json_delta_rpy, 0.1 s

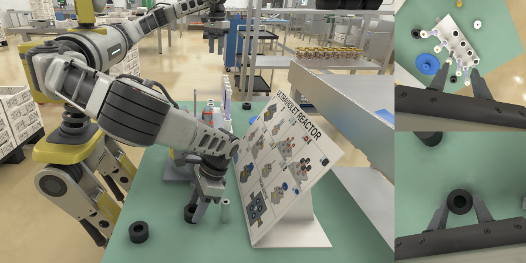R 351 -249 24, -33 -9 -94, -26 97 0, 47. L 420 380 331, 0 0 -100, -64 77 0, 44. Base. Camera 370 -763 523, -2 89 -45, 100 3 1

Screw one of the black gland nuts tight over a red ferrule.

{"right": {"position": {"x": 0.0, "y": 0.1, "z": 7.4}, "rotation": {"roll": 0.0, "pitch": 0.0, "yaw": 0.3}, "grip": 0.34}}
